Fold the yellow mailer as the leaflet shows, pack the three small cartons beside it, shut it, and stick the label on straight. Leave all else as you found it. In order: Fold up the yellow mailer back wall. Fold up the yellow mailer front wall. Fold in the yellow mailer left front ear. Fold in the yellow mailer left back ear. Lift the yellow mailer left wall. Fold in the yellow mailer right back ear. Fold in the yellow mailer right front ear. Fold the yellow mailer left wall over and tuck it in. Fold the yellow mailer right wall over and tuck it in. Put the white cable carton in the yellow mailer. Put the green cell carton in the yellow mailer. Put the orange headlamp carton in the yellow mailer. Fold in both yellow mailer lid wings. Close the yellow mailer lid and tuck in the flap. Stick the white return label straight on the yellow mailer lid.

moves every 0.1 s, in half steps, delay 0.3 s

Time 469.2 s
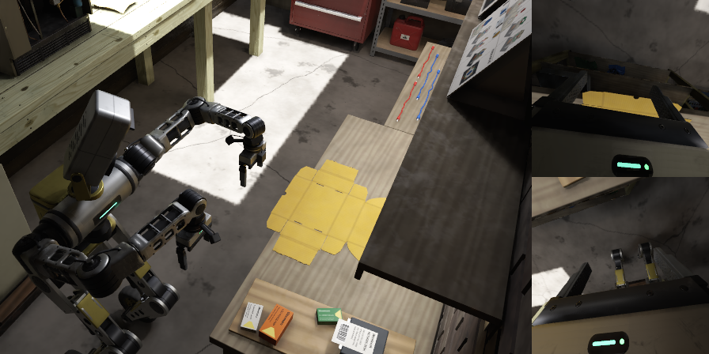C544 R459798474500600500452500412110e409755423 L500810571500600500548500588110e448775618

hold
B500500502
B500500508
B500500516
B500500525
L499500502 B500500533
B500500540
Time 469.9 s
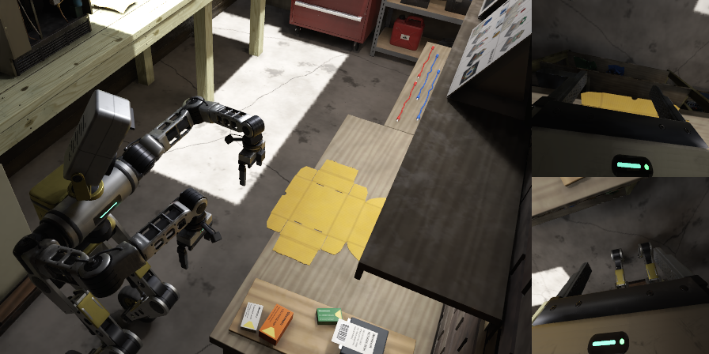C544 R460798476500600500454500411110e411755425 L498810574500600500546500589110e446775620

R501500503 B500500546
L499500502 B500500553
B500500559
B500500564
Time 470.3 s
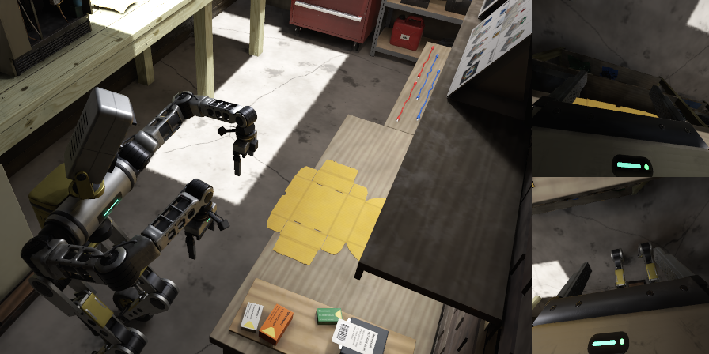C544 R464798488500600500465500406110e422755431 L490810590500600500535500594110e432775629

B500500569
B500500573
B500500576
B500500578
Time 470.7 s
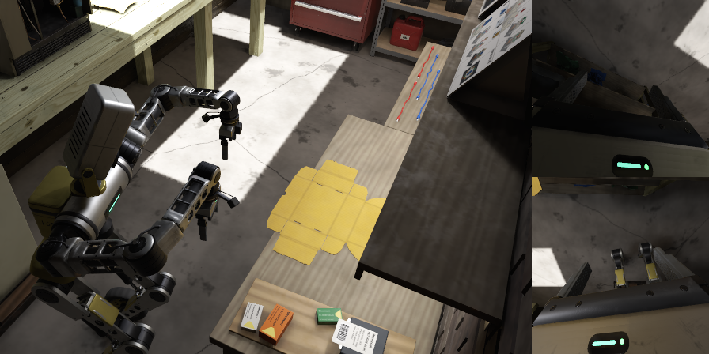C544 R468799505500600500481500402110e434755440 L476810610500600500519500598110e415776637

L499500502 B500500580
B500500581
B500500581
B500500579
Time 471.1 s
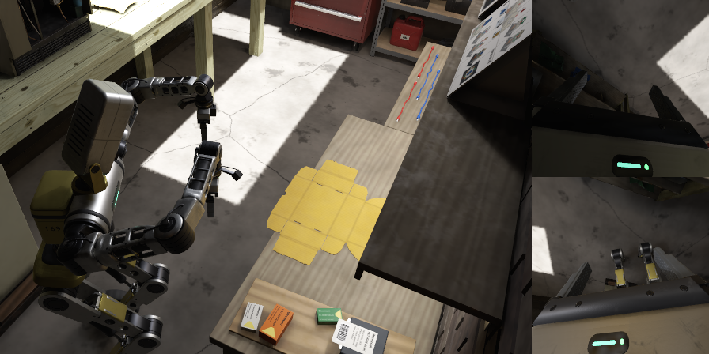C544 R467799532500600500508500400110e453755462 L446810636500600500492500600110e377776646

B500500577
B500500575
B500500572
B500500568
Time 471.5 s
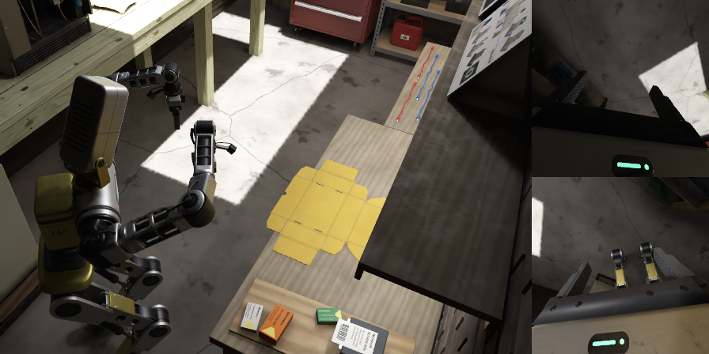C544 R460799554500600500530500405110e461755480 L418810650500600500470500595110e353776645

L501500498 B500500563
B500500558
B500500551
L502500501 B500500544
